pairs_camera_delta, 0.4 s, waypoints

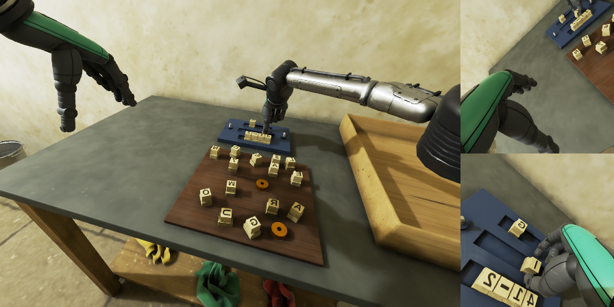R 127 -87 632, -5 82 58, 24 -55 80, 20, tips 15 22 124, 15 71 126, 7 43 73, -10 41 65, -21 39 58. L -217 -74 304, -7 81 58, -32 53 -78, 96, tips 15 12 123, 21 -106 124, 4 -106 125, -13 -107 122, -28 -104 102. Base. Head -10 14. Camera 328, 7 -81 -58

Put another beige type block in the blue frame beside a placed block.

R: position x=+1 y=-7 z=-5 grip=+1 thumb thumb_x=+0 thumb_y=-1 thumb_z=+0 index index_x=+0 index_y=+0 index_z=+0 middle middle_x=+0 middle_y=+0 middle_z=+1 ring ring_x=+0 ring_y=+0 ring_z=+2 little little_x=+0 little_y=+0 little_z=+2 | L: position x=+0 y=+0 z=+0 | base forward=+0 left=+0 turn_left=+0.0
